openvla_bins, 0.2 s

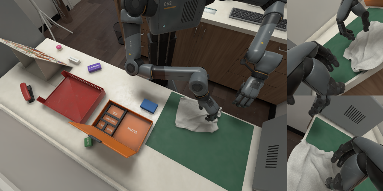R 335 85 738, 5 46 89, 71 61 -35, 35, tips 17 21 123, 26 73 124, 6 73 124, -15 73 121. L 496 20 727, -3 57 82, 49 -71 51, 36, tips 17 -20 123, 26 -73 124, 6 -73 125, -15 -73 121. Base. Camera 800, -5 -45 -89

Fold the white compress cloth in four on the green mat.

146 149 124 126 106 86 94 128 128 128 128 128 128 128 128 128 128 128 128 130 122 128 126 127 128 96 128 128 128 128 128 128 128 128 128 128 128 128 128 128 128
